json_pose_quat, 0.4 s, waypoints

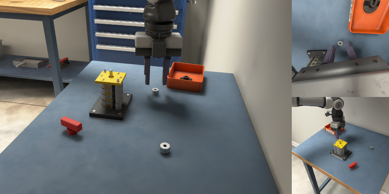R 807 -227 45, 0 0 -100, 97 -22 0, 34. Camera 627 -784 322, 23 84 -49, 97 -25 3
{"arm": {"position": [0.807, -0.227, 0.045], "rotation": [0.002, 0.783, 0.623, 0.000], "gripper": 0.034}}

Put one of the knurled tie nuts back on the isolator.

{"arm": {"position": [0.807, -0.227, 0.015]}}
